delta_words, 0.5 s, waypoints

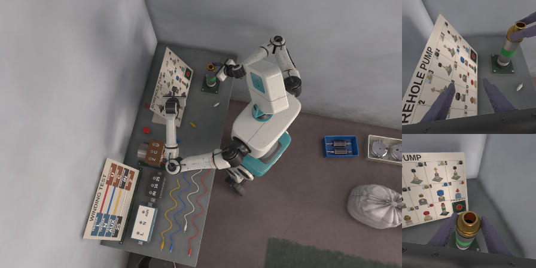R -16 1688 908, -59 67 45, 60 -1 80, 59. L -212 1679 738, 3 78 63, 100 0 -4, 70. Base. Camera 1912, -4 96 28, 100 4 0

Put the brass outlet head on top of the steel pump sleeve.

R down 4 tipaway 0 open 17 L right 0 B500500500
